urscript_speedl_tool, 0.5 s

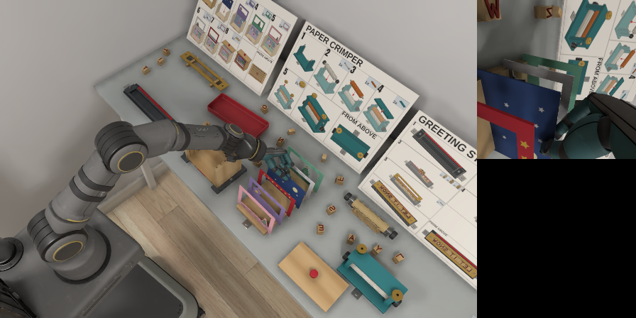R 146 976 548, 50 61 -61, 74 8 67, 0, tips 13 33 105, 14 44 106, 5 37 60. Base. Camera 1079, 1 85 53, 100 -1 0

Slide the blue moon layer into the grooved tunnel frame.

speedl(in_tool([-0.099, -0.009, -0.084, 0.01, 0.01, 0.02]), a=5)
rq_move(255)
set_thumb([0.000, 0.000, 0.000])
set_index([0.000, 0.000, 0.000])
set_middle([0.000, 0.000, 0.000])
set_base([0.000, 0.000, 0.000])
